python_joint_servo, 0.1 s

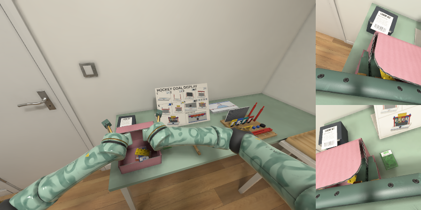R joints 68 28 -77 117 60 -118 122, 530 -95 159, 72 -6 -70, -9 -100 0, 2. L joints 55 20 -64 114 53 -127 118, 528 79 151, 71 10 -70, 15 -99 2, 2. Torso joints 323. Base. Camera 158 -22 578, 81 -20 -55, -24 -97 0
right.servo_j([1.193, 0.487, -1.342, 2.037, 1.046, -2.062, 2.132])
right.gripper.move(0.002)
left.servo_j([0.963, 0.346, -1.120, 1.989, 0.931, -2.221, 2.062])
left.gripper.move(0.002)
torso.move(0.323)
base.move(0.000, 0.000, 0.000)

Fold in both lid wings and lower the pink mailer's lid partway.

right.servo_j([1.129, 0.495, -1.426, 2.097, 0.797, -2.052, 2.197])
right.gripper.move(0.000)
left.servo_j([0.925, 0.382, -1.235, 2.049, 0.698, -2.127, 2.087])
left.gripper.move(0.000)
